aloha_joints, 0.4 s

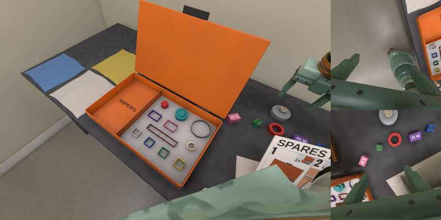R joints 114 106 -108 123 -134 111 -145, 289 -503 248, 5 -5 -100, -81 -59 -1, 77. L joints 108 64 -81 100 154 -140 92, 438 364 401, 0 0 -100, 0 -100 0, 110. Torso joints 390. Base. Head -17 54. Camera 118 -21 616, 56 -17 -81, -29 -96 0
[1.881, 1.116, -1.419, 1.747, 2.683, -2.444, 1.610, 1.00, 1.989, 1.858, -1.886, 2.146, -2.344, 1.942, -2.531, 0.70, 0.390, 0.000, 0.000, 0.000, -0.299, 0.950]

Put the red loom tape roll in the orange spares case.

[1.883, 1.115, -1.420, 1.746, 2.684, -2.446, 1.612, 1.00, 1.954, 1.912, -2.032, 2.002, -2.346, 1.664, -2.561, 0.70, 0.389, 0.000, 0.000, 0.000, -0.296, 0.950]
